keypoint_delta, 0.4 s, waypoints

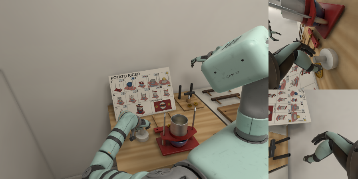R 386 475 1058, -3 90 44, -82 -28 51, 53, tips 12 6 104, 18 72 106, 4 72 105. L -3 675 721, -18 87 45, -93 0 -38, 43, tips 13 -10 105, 17 -66 105, 3 -66 105. Base. Camera 745, -3 50 86, 100 7 0

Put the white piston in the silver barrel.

R500500500503501498496498503t500500500i500500500 L500504501511500506487500496t500494500i501508500m500508500 B500501500
